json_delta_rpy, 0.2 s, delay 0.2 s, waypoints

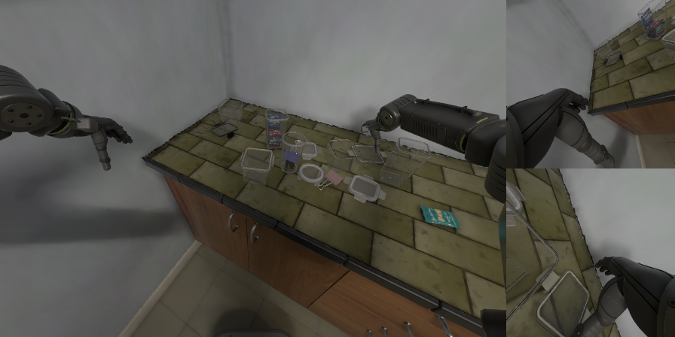R 697 -437 67, -1 -27 -96, 100 -6 1, 81, tips 12 -25 94, 18 104 95, 3 104 96, -10 104 93, -25 101 75. L 485 327 194, 0 0 -100, -100 0 0, 81, tips 13 10 103, 18 -89 104, 3 -90 105, -11 -90 102, -24 -88 86. Base. Head 0 45. Camera 136 0 486, 71 0 -71, 0 -100 0

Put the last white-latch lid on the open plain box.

{"right": {"position": {"x": 0.6, "y": -1.2, "z": -18.9}, "rotation": {"roll": -0.2, "pitch": -0.2, "yaw": 0.0}, "thumb": {"thumb_x": -0.4, "thumb_y": 0.0, "thumb_z": 0.6}, "middle": {"middle_x": 0.0, "middle_y": 0.2, "middle_z": -0.1}, "little": {"little_x": -0.1, "little_y": 0.0, "little_z": 0.0}}, "left": {"position": {"x": -0.3, "y": 0.3, "z": 0.1}}, "base": {"forward": 0.1, "left": 0.5, "turn_left": 0.0}}
